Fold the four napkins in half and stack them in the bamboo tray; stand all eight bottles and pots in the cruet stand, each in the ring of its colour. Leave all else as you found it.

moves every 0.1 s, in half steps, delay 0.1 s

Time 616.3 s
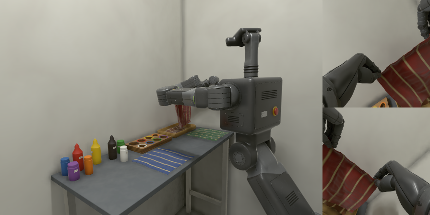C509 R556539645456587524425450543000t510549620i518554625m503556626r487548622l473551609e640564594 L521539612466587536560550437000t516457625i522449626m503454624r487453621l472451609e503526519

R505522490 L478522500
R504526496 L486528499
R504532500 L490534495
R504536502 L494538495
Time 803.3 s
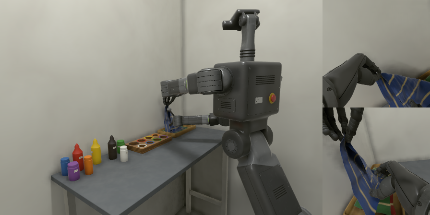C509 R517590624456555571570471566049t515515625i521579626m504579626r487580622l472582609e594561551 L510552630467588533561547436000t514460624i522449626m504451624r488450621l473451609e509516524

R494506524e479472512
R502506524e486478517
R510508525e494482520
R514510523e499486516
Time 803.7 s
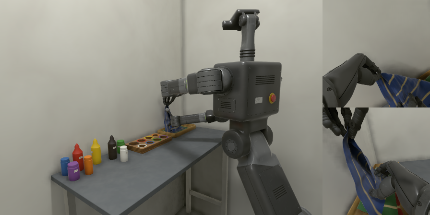C509 R516591629456555571570471566049t515515625i521579626m504579626r487580622l472582609e592556553 L510552630467588534561547437000t514460624i522449626m504451624r488450621l473451609e509516524

R514510519e499490514
R513510513e499492510
R511506509e499496510
Re499494506
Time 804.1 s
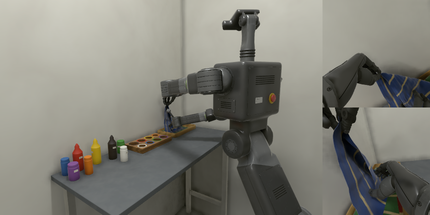C509 R518594633456555571570471566049t515515625i521579626m504579626r487580622l472582609e593555556 L510552630467588534561547437000t514460624i522449626m504451624r488450621l473451609e509516524

hold
R502498498
hold
L500498498
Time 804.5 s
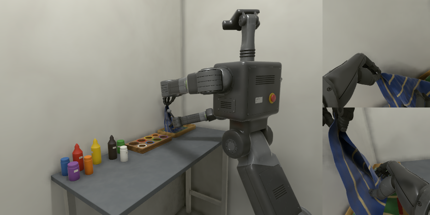C509 R519594633456555571569471566049t515515625i521579626m504579626r487580622l472582609e593555556 L510552630467588533561547437000t514460624i522449626m504451624r488450621l473451609e509516524

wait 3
Rr500499500l500499500
L504494496
R502500496t500501500i500499500m500499500l500499500 L506492495
R502502496 L508488495
R502504496t500502500i500498500m500498500r500498500l500498500e492492503 L509486493
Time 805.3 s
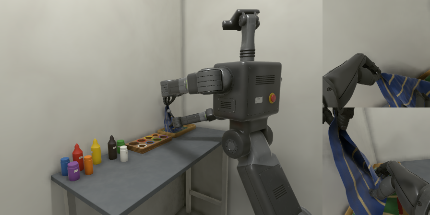C509 R519595633456555571569471566048t515515625i521578626m504578626r487579622l472581609e593555556 L510551630467588534561547436000t514460624i522449626m504451624r488450621l473451609e509515524

R500504496t500505499i500497499m500498499r500493500l500493500e492488505 L509484493
R502502496t501510499i500495499m500497499e492492505 L509484493
R502504496t501513498i500493499m500496499r500495500l500495500e492494501 L511486493
R502502498r500497500l500497500e492494499 L508488495
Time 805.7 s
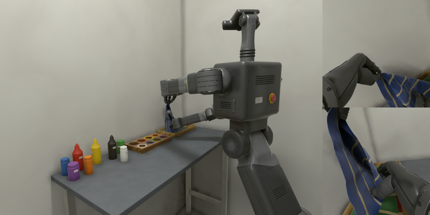C509 R519596633456555571570471566031t516527623i521571625m504574625r487572622l472574609e592553557 L512548628467588534561547436000t514460624i522449626m504451624r488450621l473451609e509514524

Rt500504499m500497500r500496500l500496500e492492501 L506490495
R502500496t500499500m500497500r500496500l501496500 L506492497
Rt499497501r500496500 L504494496
Rt499497501l500498500
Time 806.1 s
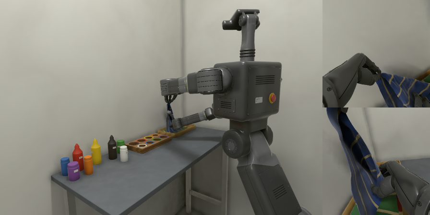C509 R519597632456555571569471566028t516528623i521570624m504571625r487568622l473570609e592553557 L513547628467588533561547437000t514460624i522449626m504451624r488450621l473451609e509514524

Rt500497501i500500501l500498500
Rr500499500
hold
Rm500499501r500499500l500499500
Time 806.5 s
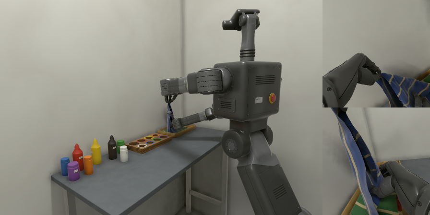C509 R519597632456555571569471566030t515525624i521570625m504571625r487566622l473568609e592553557 L513547628467588534561547437000t514460624i522449626m504451624r488450621l473451609e509514524

hold
Rr500499500
Ri500499500l500499500
Rr500499500
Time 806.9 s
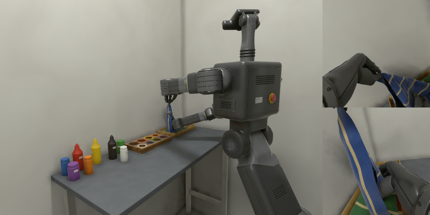C509 R519597632456555571569471566030t516525624i521570625m504570626r487565622l472567609e592553557 L513547628467588534561547437000t514460624i522449626m504451624r488450621l473451609e509514524

hold
Rm500499500
Rt500505499i500497499m500498499l500499500
Rt500508499i500496499m500497499
R502496496t501513498i500493499m500496499r500499500e495494508
Rt501513497i500493499m500496499l500499500e497492508
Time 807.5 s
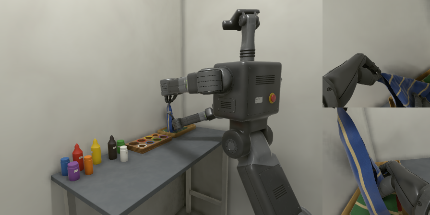C509 R519597632456555571569471566021t516530623i521566625m504568625r487564622l472566609e592553557 L513547628467588533561547437000t514460624i522449626m504451624r488450621l473451609e509514524

R502496496t501511497i500493499m500496499r500497500l500498500
R502496496t500508498i500495499m500496500r500497500l500497500
Ri500496499m500496500r500496500l500497500
Rm500497500l500497500
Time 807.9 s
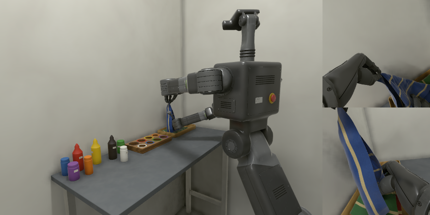C509 R519597632456555571569471566001t517544620i521558623m504562624r487561622l472563609e592552558 L513547628467588534561547437000t514460624i522449626m504451624r488450621l473451609e509514524

Ri500497500m500497500r500497500l500497500
R502496496t500503499i499496499l500497500
Rt500504499m500497500r500497500
Rt500505499i500495499l500498500
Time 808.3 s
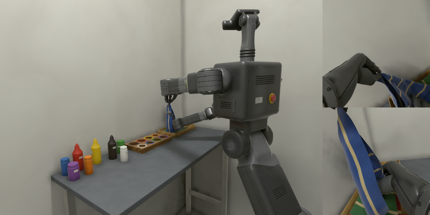C509 R519596632456555571569471566000t516543621i521557624m504559624r487558622l472560609e593552558 L513547628467588534561547437000t514460624i522449626m504451624r488450621l473451609e509514524

R502496496t500505498m500498499r500498500
Rt501506498i500494498m500498499r500498500l501498500
R505496494i499494498l501498500
hold
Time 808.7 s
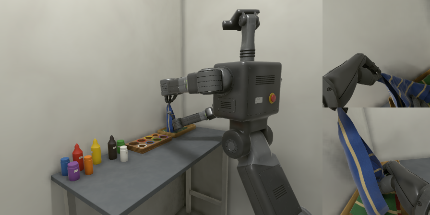C509 R519596631456555571569471566000t516544621i521557624m504556623r487555622l473557610e593553559 L513547628467588534561547437000t514460624i522449626m504451624r488450621l473451609e509514524

Rt501506498m500499500r500499500
R500498498i500493498l500499500
Rm500499500
Rt501507498m500499500r500499500
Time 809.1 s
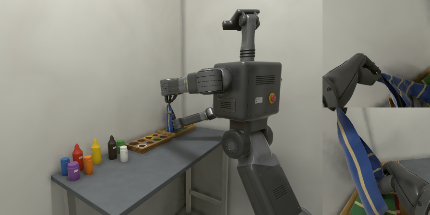C509 R519596631456555571569471566000t516544621i521557625m504555623r487554622l473556610e593553559 L513547628467588533561547437000t514460624i522449626m504451624r488450621l473451609e509514524

Rm500499500l500499500
Ri499492497m500499500r500499500
Rt501508497m500498500r500499500l500499500
hold
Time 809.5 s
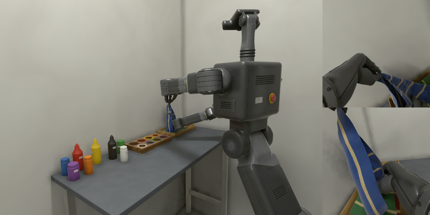C509 R519596631456555571569471566000t516545621i521557625m504554624r487553622l473555610e593553559 L513547628467588534561547437000t514460624i522449626m504451624r488450621l473451609e509514524

Ri500491497r500499500l500499500
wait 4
Rt500504499i499494498m501500500r500501500l500501500
Rt499494502i499500500m500504501r500506500l500505500
Rt499488502i500504500m500507501r500507499l500508500
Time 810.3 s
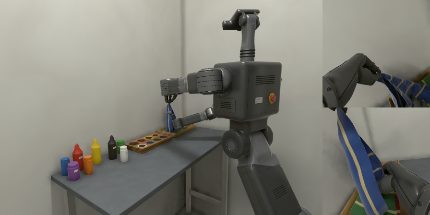C509 R519596631456555571569471566000t516544622i521557625m504555624r487554622l473555609e593553559 L513547628467588534561547437000t514460624i522449626m504451624r488450621l473451609e509514524

Rt499487502i500505500m499507501r500508500l500506499
Rm500504501l500506500
Ri500503501m500503501r500505500l500505500
Rt500496500i500504500m500504500r500505500l500506500
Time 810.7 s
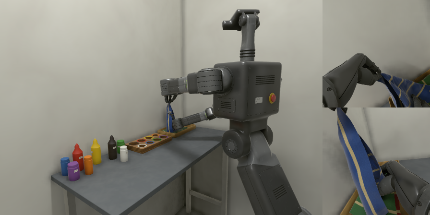C509 R519596631456555571569471566016t515531624i521562626m504562626r487563621l472565609e593553559 L513547628467588533561547437000t514460624i522449626m504451624r488450621l473451609e509514524

Ri500503500m500503500
Rl500502500
R502496496t500498500i500502500m500502500r500502500l500502500
R505496494
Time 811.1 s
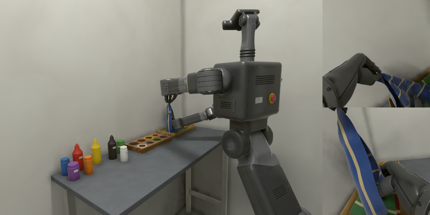C509 R519596631456555571569471566022t515528624i521565625m504565625r487566622l472568609e593553559 L513547628467588533561547437000t514460624i522449626m504451624r488450621l473451609e509514524

R507496491t500497501i500503500m500503500r500503500l500503500
R507494487t501496500i500503500m500503500r500503500l500503500
R510492483e513504513
R512492481e515502513
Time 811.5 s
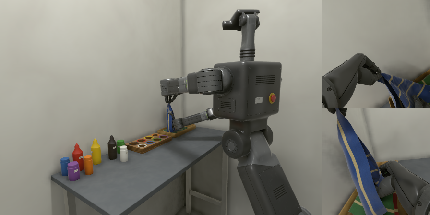C509 R520596629456555571569471566029t515525624i521568625m504569625r487569622l472571609e596554560 L513547628467588534561547436000t514460624i522449626m504451624r488450621l473451609e509514524

R512494481i500501500m500501500e517504512
R512494481
R512494481
R510492483
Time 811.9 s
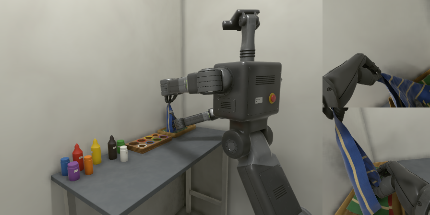C509 R522595626456555571569471566030t515524624i521569625m504569625r487570622l472571609e600555562 L513547628467588533561547436000t514460624i522449626m504451624r488450621l473451609e509514524

R509494485
R507494489
R505496492
hold
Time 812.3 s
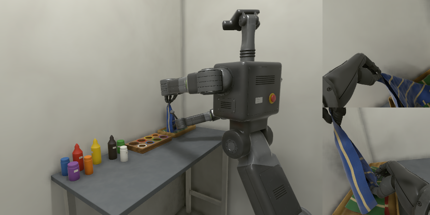C509 R524594623456555571569471566030t515524624i521569625m504569625r487570622l472571609e602556563 L513547628467588533561547437000t514460624i522449626m504451624r488450621l473451609e509514524

R502498496
hold
hold
hold
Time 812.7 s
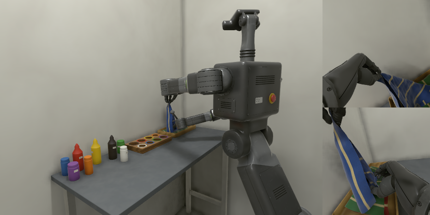C509 R524594623456555571569471566030t515524624i521569625m504569625r487570622l472571609e602556563 L513547628467588533561547436000t514460624i522449626m504451624r488450621l473451609e509514524

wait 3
R501496494t500501501i500499500m500499500
R501496490t500502500r500497500l500497500
R501496488t500508498i500496499m500497499
R501496488t500504500i500496500m500495500r500495500l500495500
R501494488i500496500m500495500
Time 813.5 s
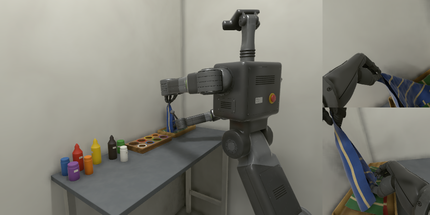C509 R524594622456555571569471566022t515530623i521566625m504566625r487566622l472568609e602557563 L513547628467588533561547436000t514460624i522449626m504451624r488450621l473451609e509514524

R501496488t500501501i500497500
Rt500502500i500499500m500499500r500495500l500495500
Rt500508498i500496499m500498499r500495500l500495500
Rt500501500i499500500m500499500r500498500l500498500
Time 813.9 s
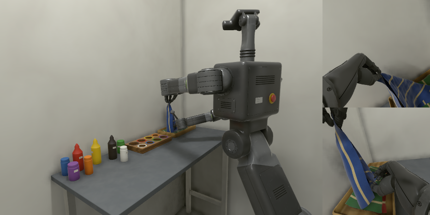C509 R524594620456555571569471566016t515532624i521563625m504563625r487561622l472563609e603557563 L513547628467588533561547436000t514460624i522449626m504451624r488450621l473451609e509514524

Rt500504499i500498500m500498500r500498500l500498500
R502496498t500499501i500498501m500498501r500501500l500501500
Rt500503500i500498500m500499500r500498500l500498500
Rt500499501i500499500m500499500r500501500l500501500
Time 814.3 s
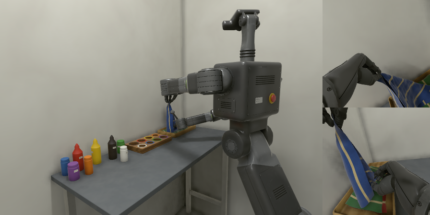C509 R524594620456555571569471566012t515534624i521561625m504561625r487560622l472562609e603557563 L513547628467588533561547437000t514460624i522449626m504451624r488450621l473451609e509514524

Rt500503499i500498499m500498499
Rt500507498i500495499m500497499r500498500l501499500
Rt500502500i500497500m500497500
Rt500502500i500500501m500499500r500496500l500496500
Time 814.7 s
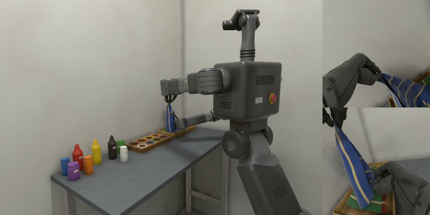C509 R524594620456555571569471566004t515539623i521557624m504558625r487558622l473561609e603557563 L513547628467588533561547436000t514460624i522449626m504451624r488450621l473451609e509514524

Rt501507498i500497499m500498499r500496500l500496500
Rt501514495i500493497m500496498l500496500
Ri500494498m500497499
Rr500499500
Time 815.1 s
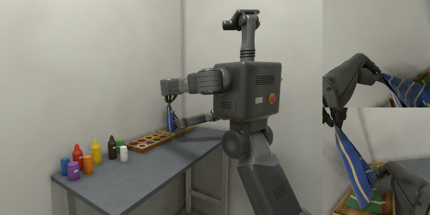C509 R524594620456555571569471566000t515544621i521556625m504555624r487554622l472556609e603557563 L513547628467588533561547436000t514460624i522449626m504451624r488450621l473451609e509514524

Ri499494498m500499500r500499500l500499500
Rt501508497
Rm500498500r500499500l500499500
hold
Rt502509497i500493498r500499500
Rl500499500
Rr500499500
Ri499492497m500497499r500499500l500499500
Rt501509496
hold
Rr500499500
hold
R506494501500498498500 L502496496
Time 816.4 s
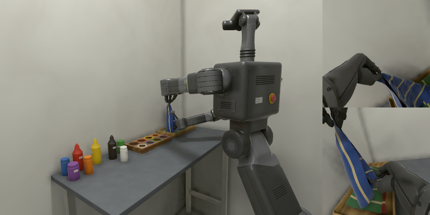C509 R524594620456555571569471566000t515545622i520556625m504554624r487551622l472554609e603557563 L513547628467588533561547436000t514460624i522449626m504451624r488450621l473451609e509514524

R514490505502496496500 L503494494
R523486512503492492500 L505490490
R527482516503488490500 L505490488500502500500
R529480519503484490500 L507490487
